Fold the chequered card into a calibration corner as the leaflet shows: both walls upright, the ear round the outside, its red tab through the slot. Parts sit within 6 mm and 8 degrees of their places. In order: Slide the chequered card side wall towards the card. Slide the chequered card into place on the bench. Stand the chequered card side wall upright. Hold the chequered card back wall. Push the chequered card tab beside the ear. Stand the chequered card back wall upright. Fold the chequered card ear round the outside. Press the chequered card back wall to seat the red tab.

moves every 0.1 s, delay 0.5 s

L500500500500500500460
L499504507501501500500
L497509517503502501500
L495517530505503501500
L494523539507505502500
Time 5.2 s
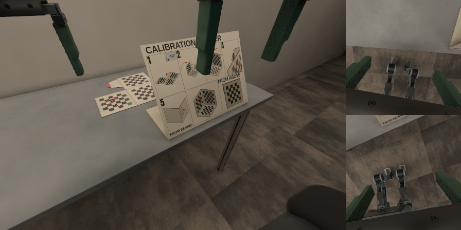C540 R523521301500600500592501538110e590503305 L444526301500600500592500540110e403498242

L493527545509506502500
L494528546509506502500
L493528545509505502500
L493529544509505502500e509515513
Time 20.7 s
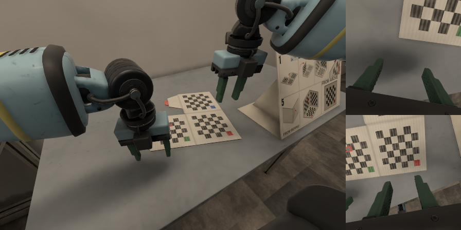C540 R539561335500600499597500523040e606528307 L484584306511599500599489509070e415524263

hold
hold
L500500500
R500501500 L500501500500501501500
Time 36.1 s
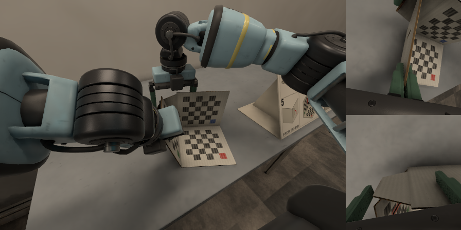C540 R500571342500600500597500523110e572528319 L494570310525581553594467506002e409516257

hold
hold
R504501502500502500500 L503507501499499508500
R506501503500504500500 L507506502498499513500
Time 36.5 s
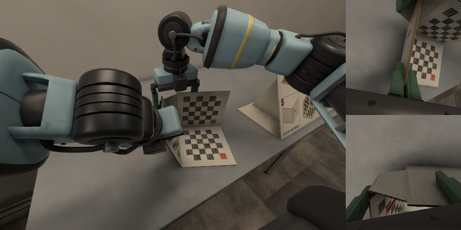C540 R502571341500600500595500532110e574528319 L494570310525581553594467506002e408516257

R506501504500507500500 L509506502498498516500
R504500505500508500500 L510507502498498516500
R503500505500509500500 L509508502498498516500e538486507
R504500505500509500500 L508508502498499515500
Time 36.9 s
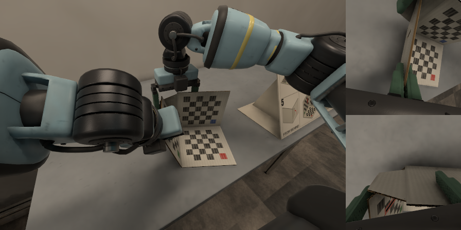C540 R502571341500600500595500532110e574528319 L494570310525581553594467506002e409516257

R506500506500508500500 L505509502498498512500
R506500505500507500500 L503510502498498510500
R506500504500506500500
R506500504
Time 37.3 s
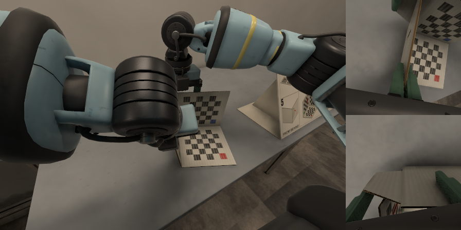C540 R503571342500600500597500525110e575528319 L499569310511585552598483506003e420511260

R505500503501503500500
R504500502e503497499
Re502496499
hold
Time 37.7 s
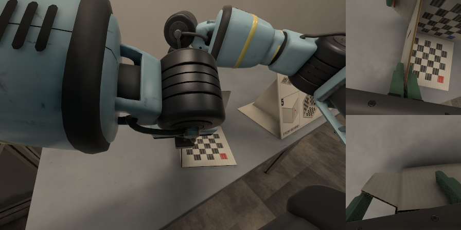C540 R505571343500600500599500515110e576528319 L502568311499586551600497506003e431507261

R502501502
hold
hold
hold
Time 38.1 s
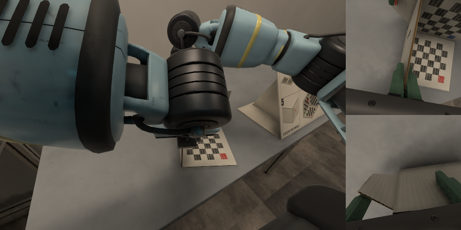C540 R506571344500600500599500511110e578528319 L503568311499586551600498506002e431506261

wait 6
R497503500500499499500
R493506499500497499500
R490508499500496500500
R490508499500497500500
R491507501500501500500
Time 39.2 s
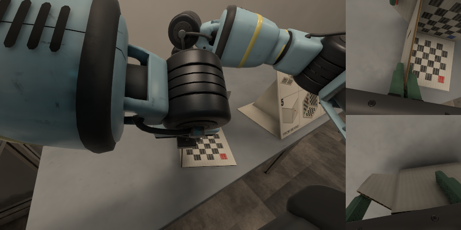C540 R507571344499600500599500511110e578528319 L503569311499586551600498506002e431507261

R493506503500506500500
R496504505500509500500
R498502506500510500500
R499502506500511500500
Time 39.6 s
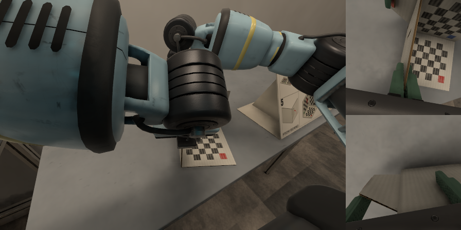C540 R504573343500600500599500516110e576529319 L502569311498586551600498506002e431507261

R499502506500511500500
R502501506500509500500
R506500504500507500500
R509499501500501500500
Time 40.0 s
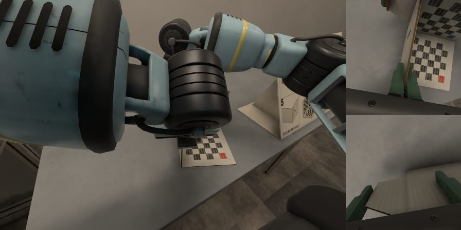C540 R502575344500600500600500508110e573529320 L502569311498586551600499507002e432506261

R510499498500495500500
R507499498
hold
R500501500500500500500
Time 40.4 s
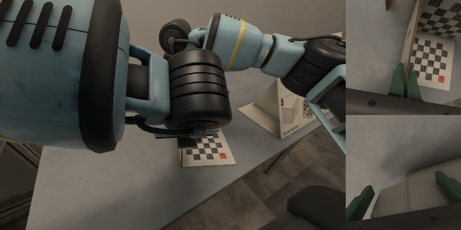C540 R502575347500600500600500493109e572530320 L502569311498586551600499507002e432506261

hold
R500501500500499500500
R499501497500494500500
R498500495500488500500
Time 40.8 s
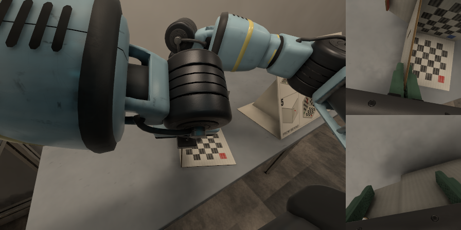C540 R505575346500600500600500497110e576530319 L502569311498586551600499507002e432506261

R499500494499485500500
R501501493499484500500
R504501493499484500500e507498498
R506501494500485500500
R507501495500487500500
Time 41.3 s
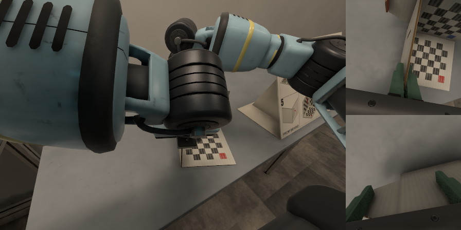C540 R505575345500600500600500504110e576530319 L502569311498586551600499507002e432506261

R508500496499488500500
R509500497499490500500
R508500498500493500500
R507500499500496500500
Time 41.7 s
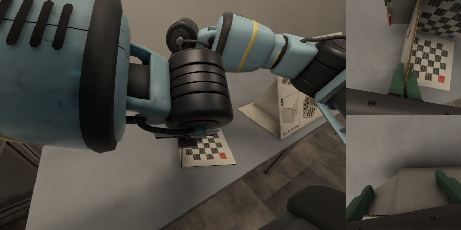C540 R506574342500600500596500527110e577529319 L502568311497586551600499507002e432506261

R506501500500497500500
R504501500
R504501500500499500500
R504501500
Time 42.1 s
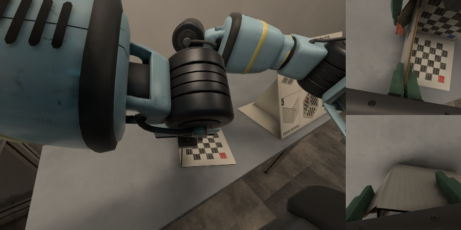C540 R509574340500600499591501542110e581530318 L502568311497586551600499507002e432506261

R504501500
R504500500500499500500
R504500501
R504500501
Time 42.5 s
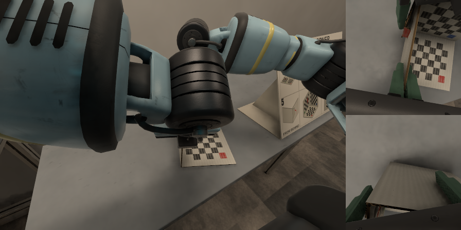C540 R511574339500600500589500545110e583530318 L502568311497586551600499507002e432506261

R505501501
hold
hold
hold
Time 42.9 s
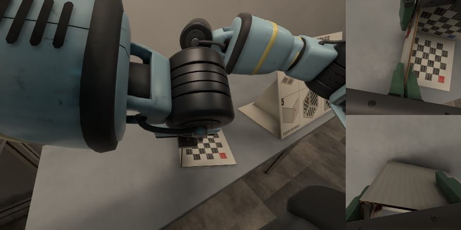C540 R513574339500600499589500546110e585530317 L503568311497586551600499507002e432506261

R498500503 L496505501499497501540
R495500505 L496501502499497501540
R493495506 L498497502499498500540
R493487504 L499490500499499500540e498502501
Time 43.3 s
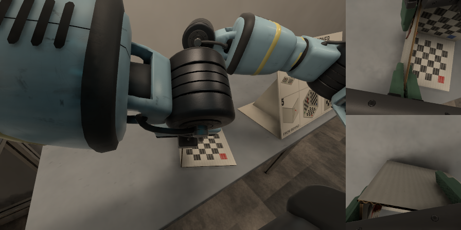C540 R514574339500600500589501545110e586531317 L503568311497586551600500506002e432506261

R496472502501500500500 L498478499497500500540e494504501
R499459502 L495465499495500500540e494497497
R501451501 L489456498492500500540
R503449500 L485452497489500499532
R508451500e496476494 L479454496488500499500
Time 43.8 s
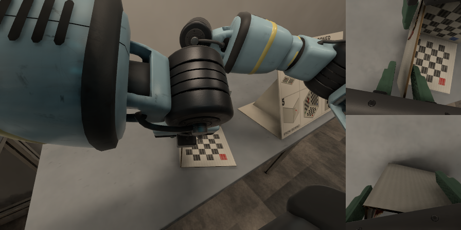C541 R513574340500600499589500546110e584530317 L502568311496587550600500508035e432506261

R512455500e500476492 L474460496489500500500
R515465501e504484493 L474471496492500500500
R515476501 L477481497494499500500
R510488501 L486490499
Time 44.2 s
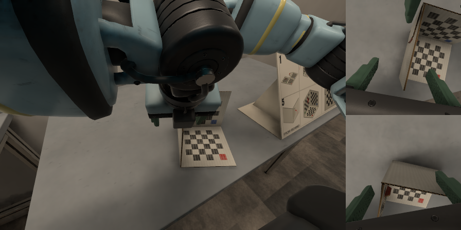C540 R512558341500600500589500546110e581523316 L499554310496590543600500508093e429505260

L495497500499500500500
hold
hold
hold
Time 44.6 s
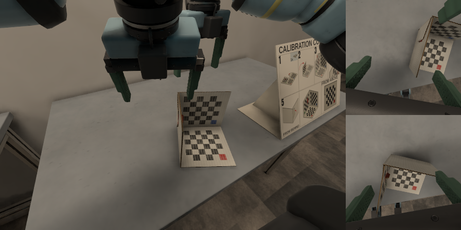C540 R516539341499600500589500546110e581514314 L489538308498596529600500507110e425501256

hold
R500500499
hold
hold
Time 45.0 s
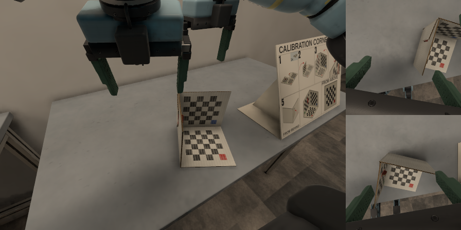C540 R519535341500600500589500546110e582513313 L486535308498597526600500508110e423500255

hold
hold
hold
hold
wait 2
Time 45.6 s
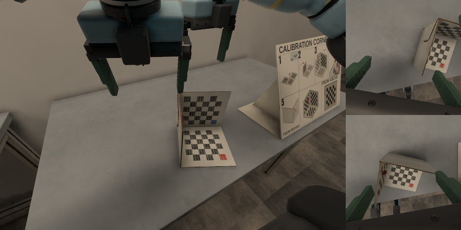C540 R519536341500600500589500546110e582513313 L486535308498597526600500508110e423500255

hold
hold
hold
hold
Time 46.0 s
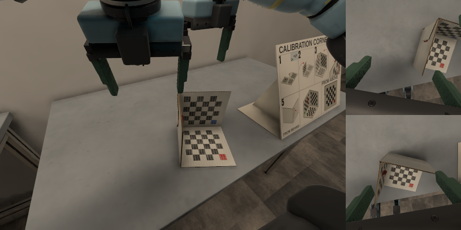C540 R519535341500600500589500546110e582513313 L486535308498597526600500508110e423500255

hold
hold
hold
hold
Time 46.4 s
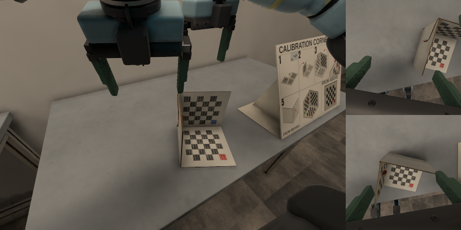C540 R519535341500600500589500546110e582513313 L486535308498597526600500508110e423500255

done
